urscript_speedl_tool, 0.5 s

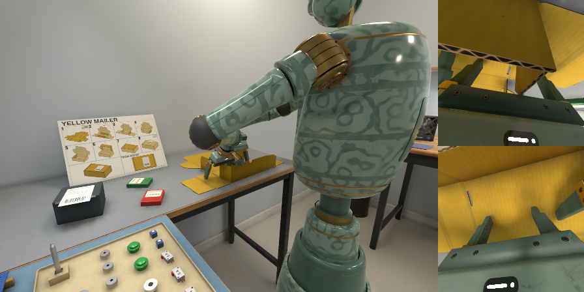R 110 353 965, 22 94 -26, -77 1 -64, 80. L -14 356 876, -28 90 35, -78 0 -63, 110. Base. Camera 374, 0 25 97, 100 1 0

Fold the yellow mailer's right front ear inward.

speedl(in_tool([0.046, -0.135, -0.038, -0.06, -0.41, 0.01]), a=5) # right
rq_move(191) # right
speedl(in_tool([0.000, 0.000, 0.000, 0.00, 0.00, 0.00]), a=5) # left
rq_move(0) # left
set_base([0.000, 0.000, 0.000])
